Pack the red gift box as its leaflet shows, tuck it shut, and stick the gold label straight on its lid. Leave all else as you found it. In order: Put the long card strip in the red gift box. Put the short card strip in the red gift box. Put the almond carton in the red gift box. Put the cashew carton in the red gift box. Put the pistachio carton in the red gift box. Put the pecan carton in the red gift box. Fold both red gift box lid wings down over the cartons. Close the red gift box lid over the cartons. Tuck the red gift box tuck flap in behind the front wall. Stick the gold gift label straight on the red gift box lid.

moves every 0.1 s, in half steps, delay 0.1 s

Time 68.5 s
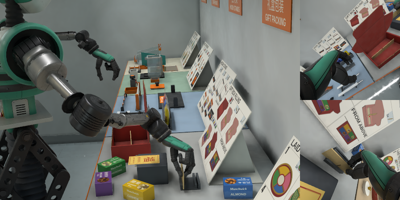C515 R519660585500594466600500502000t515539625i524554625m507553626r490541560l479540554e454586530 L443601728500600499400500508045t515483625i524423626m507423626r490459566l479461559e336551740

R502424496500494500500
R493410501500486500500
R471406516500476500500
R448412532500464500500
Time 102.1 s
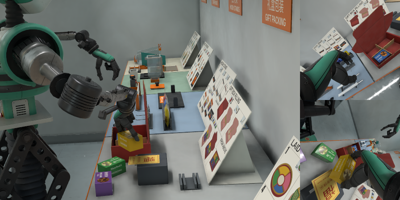C515 R472636621531593519447501585087t515495624i524598625m507598625r490543556l478541551e451568516 L443601728500600500400500508045t515483625i524423626m507423626r490459566l479461559e336551740

R500500500
B499504496
B498512489
B497522480
B497530473
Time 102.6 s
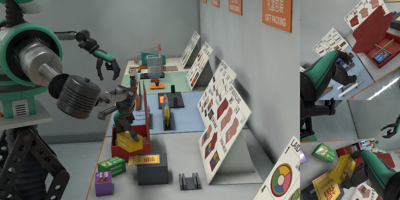C515 R471636621531593519448500585087t515495624i524598625m507598625r490543556l478541551e448568516 L444601728500600500400500509045t515483625i524423626m507423626r490459566l479461559e336551742

B496537466
B495544460
B494548456
B495551453
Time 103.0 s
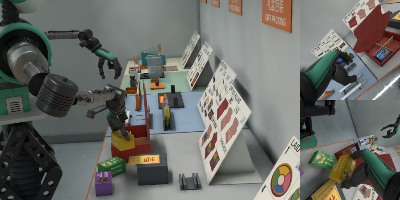C515 R463636626532593515455501590087t515495624i524598625m507598625r490543556l478541551e431568523 L446601734500600500402500518045t515483625i524423626m507423626r490459566l479461559e340551758

B495551453
B495551453
B494548456
B495544459
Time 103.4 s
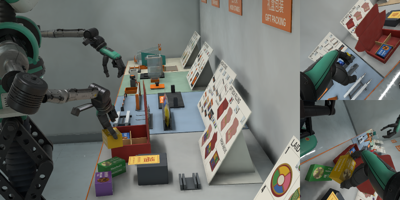C515 R453636633534593511468501595087t515495624i524598625m507598625r490543556l478541551e408568535 L450601743500600499405500531045t515483625i524423626m507423626r490459566l479461559e348551779

B495538465
B496531472
B497522480
B499512488
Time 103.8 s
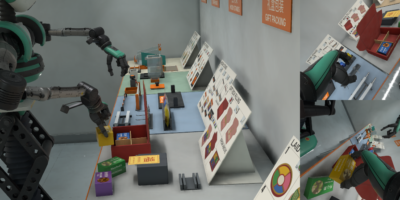C515 R445636639535593507477501597087t515495624i524598625m507598625r490543556l478541551e390568546 L453601749500600499408500540045t515483625i524423626m507423626r490459566l479461559e356551795

hold
hold
hold
hold
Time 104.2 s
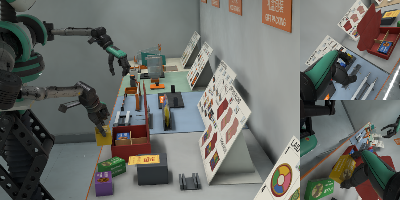C515 R444636640535593507479501598087t515495624i524598625m507598625r490543556l478541551e387568548 L455601749500600499409500542045t515483625i524423626m507423626r490459566l479461559e358551798

hold
hold
hold
hold
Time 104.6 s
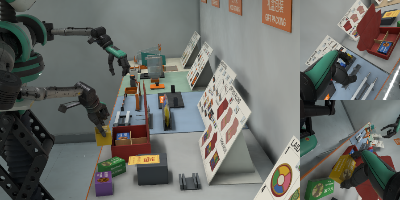C515 R444636640535593507479501598087t515495624i524598625m507598625r490543556l478541551e387568548 L455601750500600499409500542045t515483625i524423626m507423626r490459566l479461559e358551798

hold
hold
R506498513
R515496530500502500500
